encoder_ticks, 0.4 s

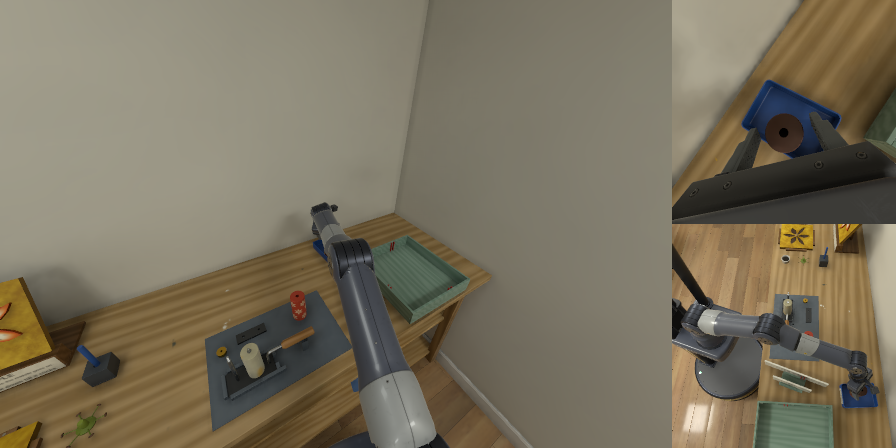R joints -2 73 22 -15 58 -150, 835 -27 917, 45 -20 -87, -41 -91 0, 72. Torso joints 483. Base. Camera 29 133 1529, 81 -20 -55, -23 -97 0
2031,2881,2297,1881,2711,347,72,483,0,0,2048

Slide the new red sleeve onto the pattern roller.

2009,2802,2343,1871,2801,424,72,483,0,0,2048
